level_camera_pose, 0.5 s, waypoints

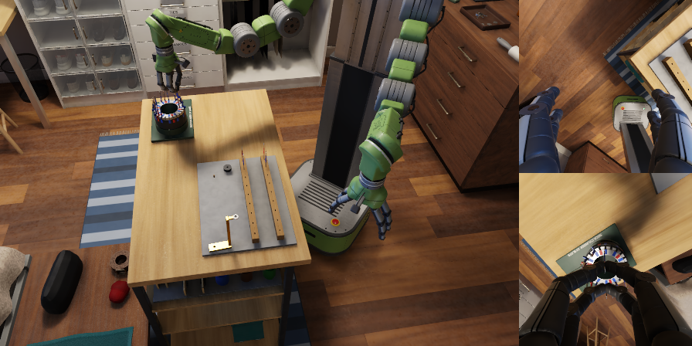R -326 883 1240, -1 100 0, -35 0 -94, 0, tips 18 -6 145, 18 5 146, -18 4 145, -18 -5 145. L 271 870 635, 0 100 0, -82 0 58, 126, tips 18 74 147, 18 -74 147, -18 -74 147, -18 74 147. Base. Camera 1908, 0 74 68, 100 0 0
R419721560499600500465500406000t500500500i500500500m500500500r500500500 L568717409500600500418500558126t500500500i500500500m500500500r500500500 B500500500

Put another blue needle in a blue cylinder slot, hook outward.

R418721560499600500465500406000t500525484i500464474m500465474r500534476
